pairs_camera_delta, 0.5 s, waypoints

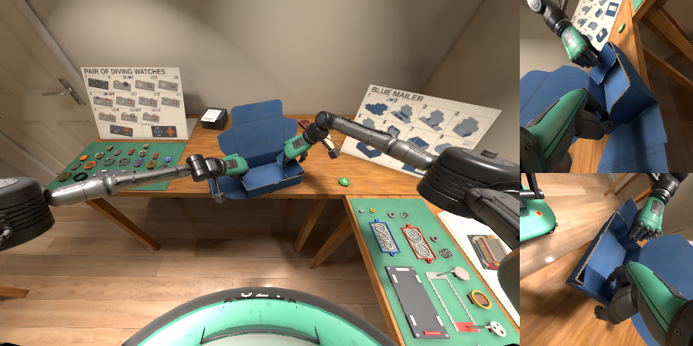R 138 -42 707, 12 39 91, -96 29 0, 30, tips 15 16 125, 15 80 125, 6 44 74, -10 40 66, -22 39 60. L -76 8 692, 0 28 96, -89 43 -12, 0, tips 15 -42 124, 17 -53 125, 6 -45 63, -10 -43 56, -22 -42 51. Base. Head 0 48. Camera 1449, 0 -66 -75

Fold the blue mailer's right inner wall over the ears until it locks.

R: position x=+1 y=+5 z=+10 rotation rx=-0.9 ry=+0.9 rz=-1.6 grip=-7 thumb thumb_x=+0 thumb_y=+6 thumb_z=+0 index index_x=+1 index_y=-3 index_z=+0 middle middle_x=+0 middle_y=+0 middle_z=+0 ring ring_x=+0 ring_y=+0 ring_z=+0 little little_x=+0 little_y=+0 little_z=+0 | L: position x=-1 y=+3 z=+4 rotation rx=-0.5 ry=+0.0 rz=+0.0 thumb thumb_x=+9 thumb_y=-24 thumb_z=-11 index index_x=+7 index_y=+29 index_z=-17 middle middle_x=+0 middle_y=+0 middle_z=+0 ring ring_x=+0 ring_y=+0 ring_z=+0 little little_x=+0 little_y=+0 little_z=+0 | base forward=+0 left=+0 turn_left=+0.0
